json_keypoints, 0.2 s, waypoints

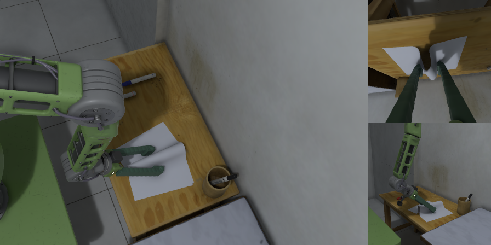R 604 -70 516, 74 2 -67, -3 100 0, 55. Camera 386 -502 1796, 26 37 -89, 91 -40 10
{"arm": {"points": [515.3, -72.4, 596.8, 605.1, -107.0, 515.9, 602.7, -32.0, 515.9]}}

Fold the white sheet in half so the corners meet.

{"arm": {"points": [515.7, -71.1, 595.6, 604.7, -101.0, 514.1, 602.6, -36.0, 513.9]}}
